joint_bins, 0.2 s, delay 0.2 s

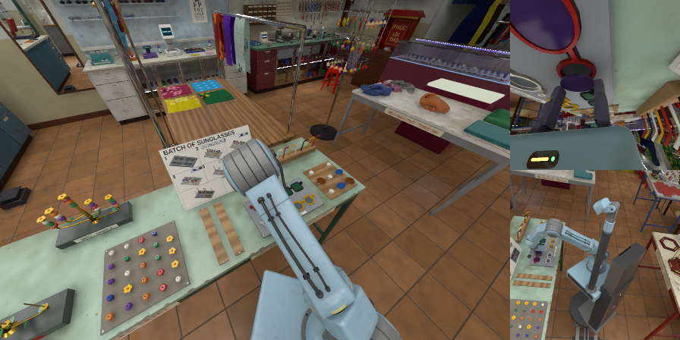R joints -58 52 -29 102 -2 32 71, 517 272 38, 24 -24 -94, 72 70 0, 46. Torso joints 551. Base. Head 15 46. Camera 18 205 713, 67 18 -72, 26 -97 0

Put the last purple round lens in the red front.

128 131 128 128 129 126 130 150 128 128 128 128 128 128
